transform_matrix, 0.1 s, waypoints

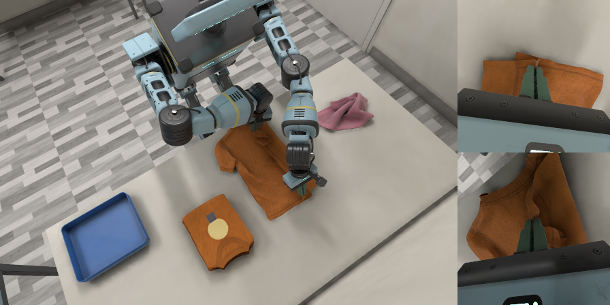R 411 -2 41, -2 -8 -100, 30 95 -9, 3. L 729 -6 38, 34 -1 -94, -1 -100 0, 2. Base. Camera 867 -329 999, -40 17 -90, 52 85 -7
right matrix: -0.952 0.304 -0.024 0.411 0.305 0.949 -0.083 -0.002 -0.003 -0.087 -0.996 0.041; gripper: 0.003
left matrix: 0.939 -0.009 0.344 0.729 -0.006 -1.000 -0.007 -0.006 0.344 0.005 -0.939 0.038; gripper: 0.002
base: 0.000 0.000 0.000

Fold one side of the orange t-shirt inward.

right matrix: -0.952 0.306 -0.024 0.411 0.306 0.948 -0.084 0.002 -0.003 -0.087 -0.996 0.035; gripper: 0.000
left matrix: 0.942 -0.014 0.335 0.729 -0.014 -1.000 -0.001 -0.013 0.335 -0.004 -0.942 0.032; gripper: 0.004
